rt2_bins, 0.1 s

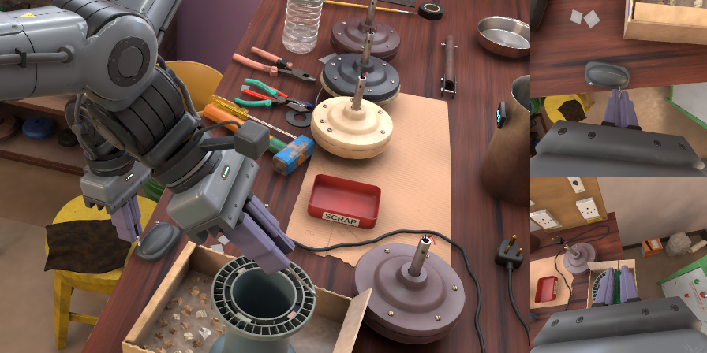R 593 -258 267, 71 -2 -71, -2 -100 0, 13. L 350 -71 34, 18 -5 -98, -26 -97 0, 4. Camera 642 -720 782, -11 74 -66, 97 23 9

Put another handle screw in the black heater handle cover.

0 128 128 128 128 128 128 254 129 128 128 129 132 128 255
